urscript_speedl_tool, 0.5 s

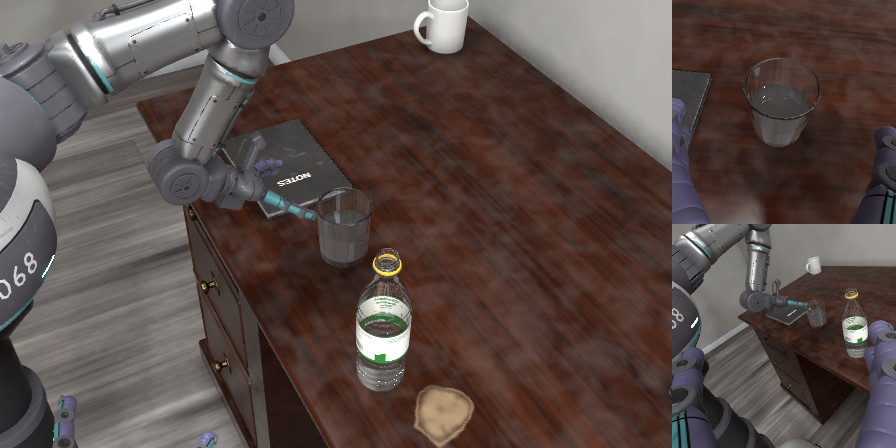R -136 468 299, 16 12 98, 95 23 -19, 83, tips 0 -50 96, 8 49 97, -8 49 97. L -58 680 801, 77 51 39, 46 -1 -89, 83, tips 0 55 93, 8 -54 94, -8 -54 94. Camera 829, 0 68 73, 100 0 0

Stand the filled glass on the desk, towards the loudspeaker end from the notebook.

halt
